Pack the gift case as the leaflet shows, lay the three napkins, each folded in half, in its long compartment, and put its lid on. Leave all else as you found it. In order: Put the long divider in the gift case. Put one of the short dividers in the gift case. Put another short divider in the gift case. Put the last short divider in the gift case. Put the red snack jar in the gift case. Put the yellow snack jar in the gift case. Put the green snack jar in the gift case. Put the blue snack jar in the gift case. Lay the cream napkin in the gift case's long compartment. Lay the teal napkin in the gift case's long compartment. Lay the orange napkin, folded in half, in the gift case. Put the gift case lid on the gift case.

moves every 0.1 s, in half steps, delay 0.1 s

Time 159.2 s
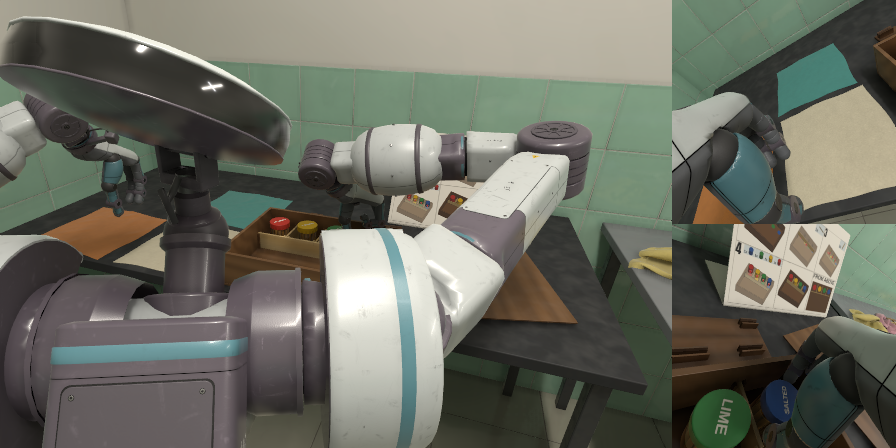C526 R521620483509600504589490544036t521519653i522596654m509554590e595550424 L382594472500600500487500401048t521476653i530408654m506408654e297579374

R500490500m500500502
R500482500
R500476500
R500466500
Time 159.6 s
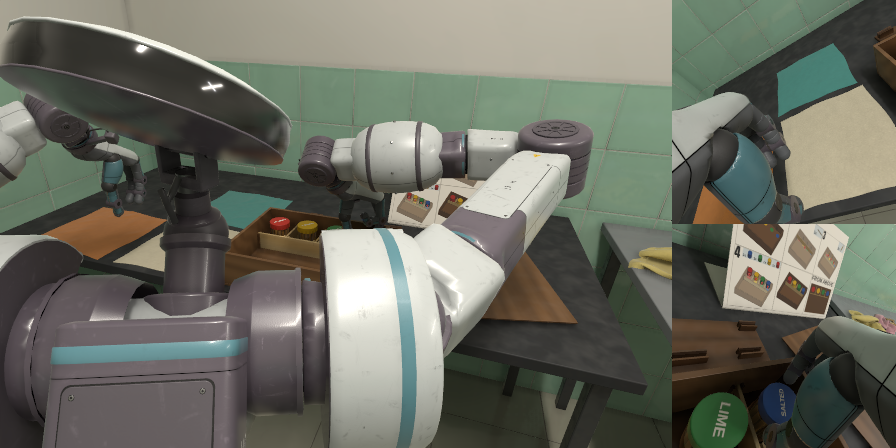C526 R521617483509600504589490544036t521519653i522596654m509554593e595550424 L382594472500600500487500401048t521476653i530408654m506408654e297579374

R498458500500498500500t500498500i500502500e497478494
R494450499500494500500t500495500i500506500e502472489
R487444498500486502500t500492500i500509500e502474487
R481444497498476502500t500492500i500508500e509476482
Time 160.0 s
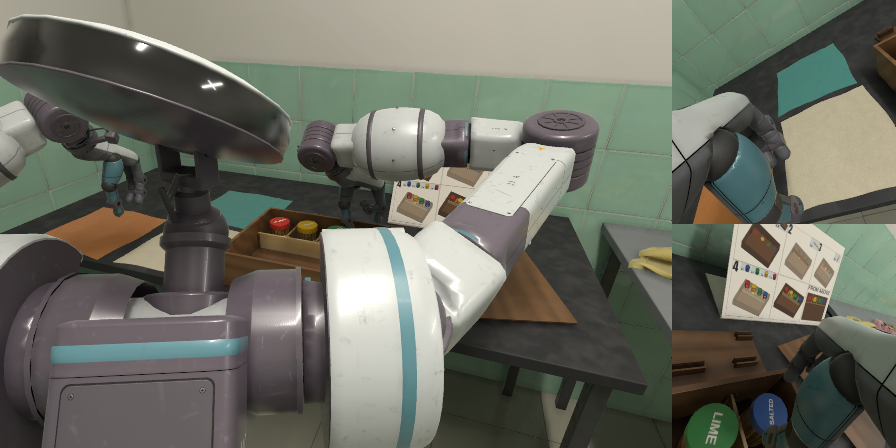C526 R520608483509600504588490547041t521516653i521601655m509554593e595546423 L382594472500600500487500401048t521476653i530408654m506408654e297579374

R475444498497468505500
R471450497497464505500
R469458497497464505500
R467470498497462505500t500499500
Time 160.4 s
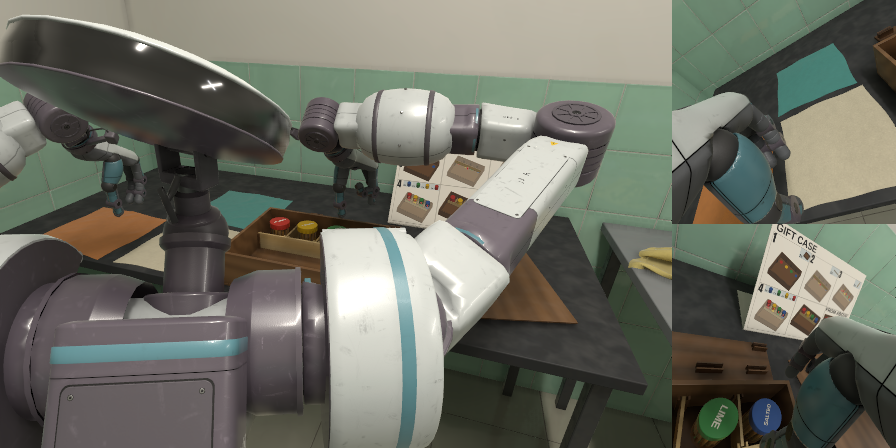C526 R515598483505600504575494566051t521510653i521607654m509554593e597542419 L382594472500600500487500401048t521476653i530408654m506408654e297579374

R465478498495462505500
R465482498494462503500e508492488
R467484498496464503500
R473488499498472502500
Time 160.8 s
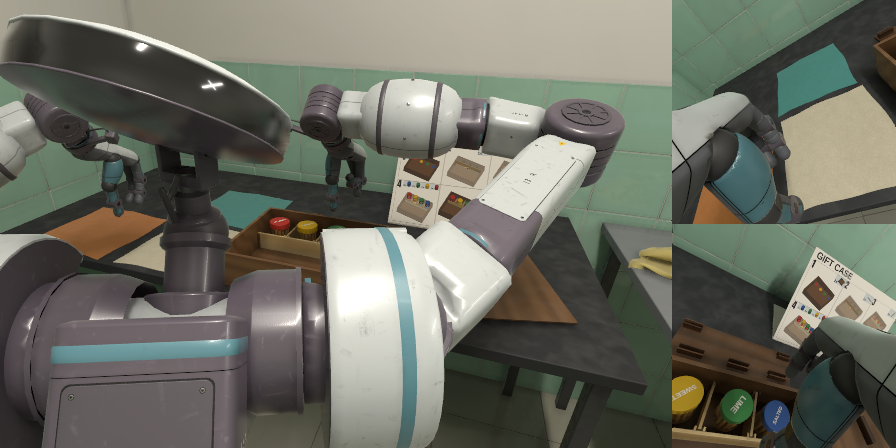C526 R508593482502600501555498583051t521509653i521607654m509554593e599541417 L382594472500600500487500401048t521476653i530408654m506408654e297579374

R482492499499480504500
hold
hold
R500500500500500500500
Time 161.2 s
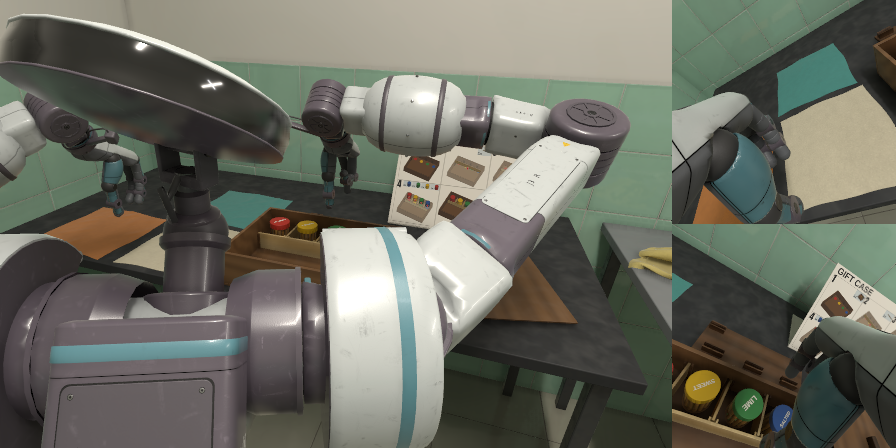C526 R504591482501600500545499589051t521509653i521607654m509554593e600541416 L382594472500600500487500401048t521476653i530408654m506408654e297579374

hold
R498500500
Rt500498501i501504501m499500506
Rt500491501i503511501m499504525
Rt500484500i506518500m497531550
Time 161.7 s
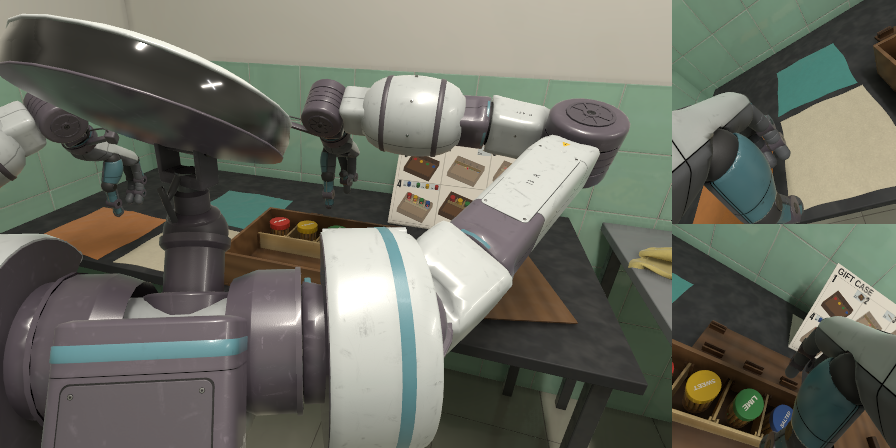C526 R504591482501600500545499590053t521508653i522608655m508554594e600541416 L382594472500600500487500401048t521476653i530408654m506408654e297579374

Rt500482498i507517498m498559550
Rt500487498m499567531
Rm500539511
Rm500521501
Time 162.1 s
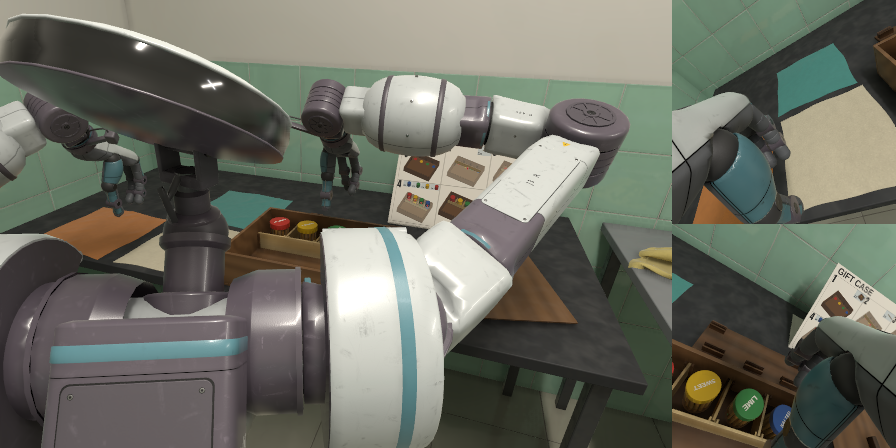C526 R504591482501600500545499589109t521488652i529626655m506609654e600541416 L382594472500600500487500401048t521476653i530408654m506408654e297579374

hold
hold
B500502498
B499507495
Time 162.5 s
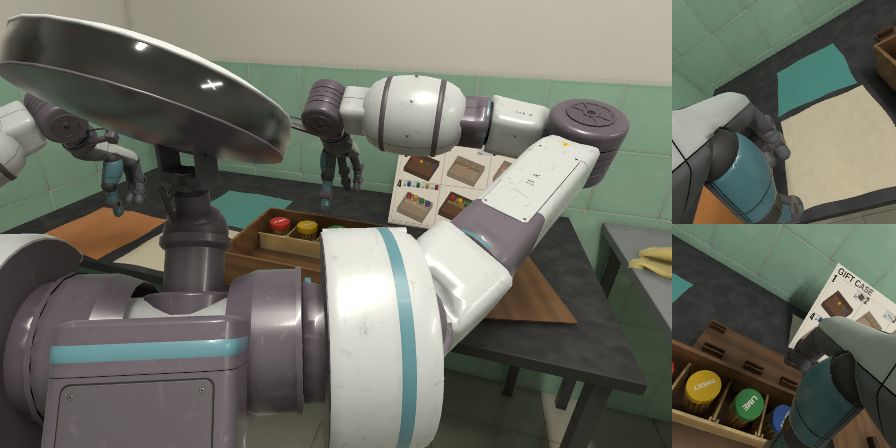C526 R504591482501600500545499589119t521486652i529626655m506630655e600541416 L382594472500600500487500401048t521476653i530408654m506408654e297579374

B499512491
B499517488
B499521484
B498526481
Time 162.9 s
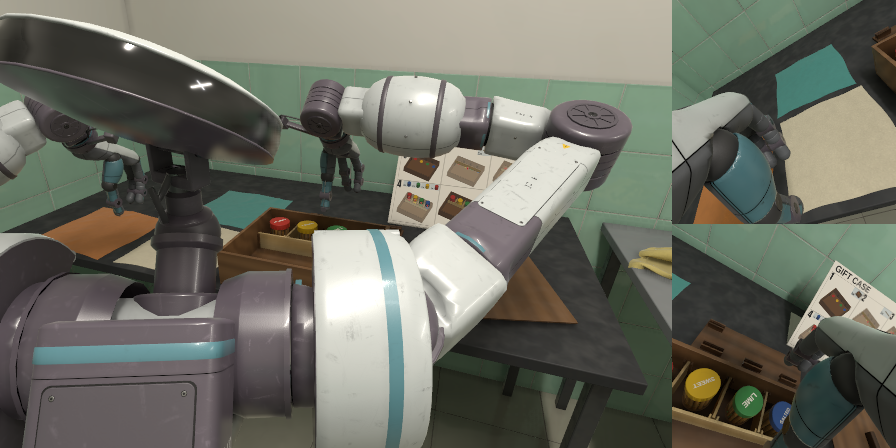C526 R504591480501600500547499588119t521486652i529626655m506630655e598541412 L382594473500600500485500401048t521476653i530408654m506408654e294579377

B498530478
B497533476
B497535474
B497537472
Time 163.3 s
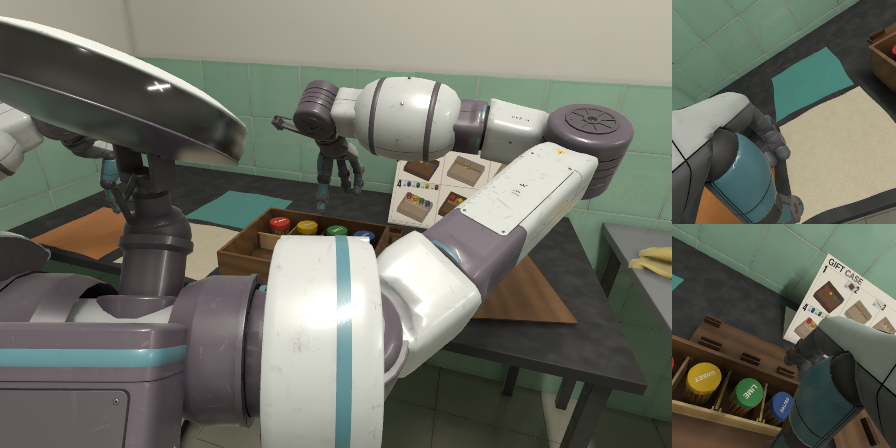C526 R503591476501600500552499586119t521486652i529626655m506630655e592541402 L380594476500600500479500402048t521476653i530408654m506408654e287578386

B498539471
B498540471
B498540471
B497539471
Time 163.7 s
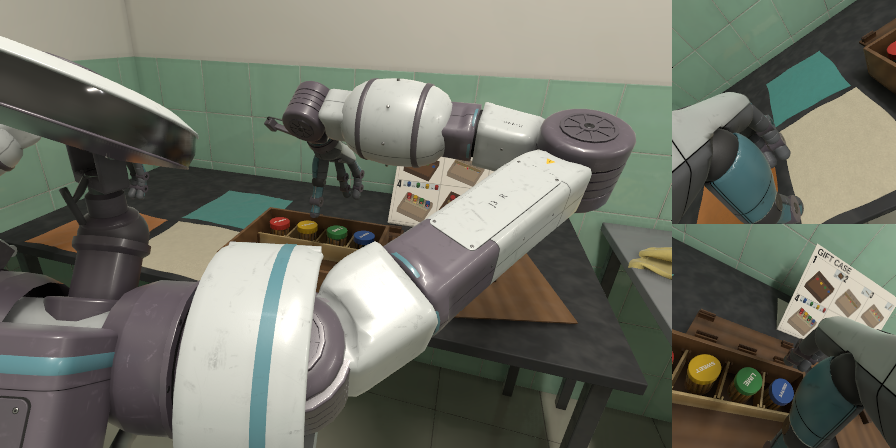C526 R501591470501600500559499581119t521486652i529626655m506630655e584541390 L378594480500600500471500404048t521476653i530408654m506408654e278579398

B497538471
B498536473
B498534475
B498531477
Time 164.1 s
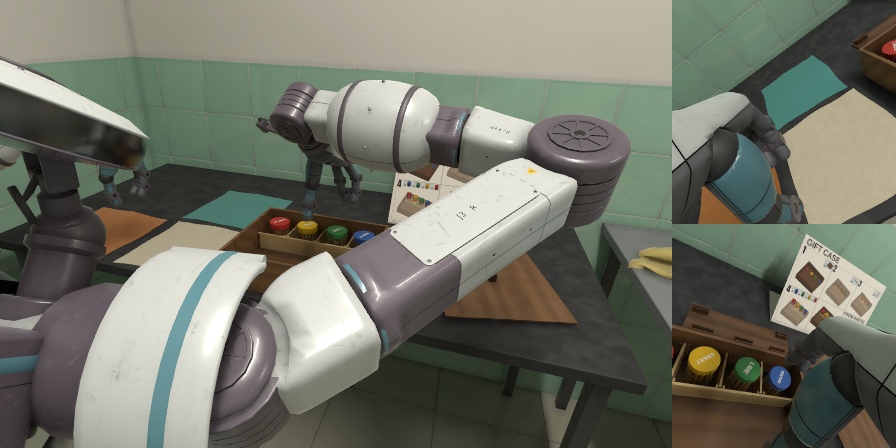C526 R498591465501600500565499576119t521486652i529626655m506630655e575541378 L377594485500600500463500407048t521476653i530408654m506408654e270579411

B498527479
B498523482
B498519486
B499515489
